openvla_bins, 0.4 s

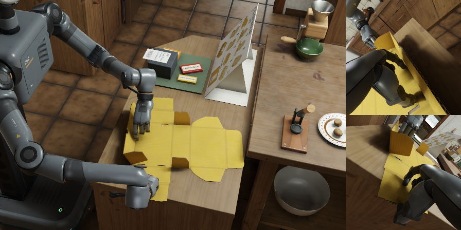R -97 290 1640, 1 60 80, 28 -77 57, 27, tips 17 15 108, 26 74 108, 6 44 75, -13 40 67. L -128 64 1830, 4 71 70, 13 -70 70, 45, tips 17 -4 123, 27 -88 124, 6 -44 75, -13 -40 67. Base. Camera 2179, 4 -70 -72

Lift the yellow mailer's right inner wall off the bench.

128 124 123 172 139 120 71 128 129 128 128 128 128 128 128 128 128 128 128 128 128 128 128 128 128 80 128 128 128 128 128 128 128 128 128 128 128 128 128 128 128
